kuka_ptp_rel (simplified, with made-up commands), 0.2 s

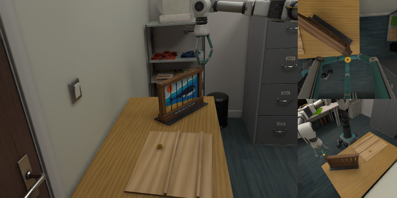R joints 65 87 -52 58 -97 97 -76, 417 -734 240, 0 0 -100, -68 -73 0, 16, tips 0 -13 198, 13 7 199, -12 7 199. Torso joints 317. Base. Camera 679 574 595, 3 -92 -38, -100 0 -8

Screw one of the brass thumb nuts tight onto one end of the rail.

PTP_REL {A1 0.28, A2 -0.94, A3 0.13, A4 -0.94, A5 -0.73, A6 0.04, A7 -0.20}
GRIP(1.0)
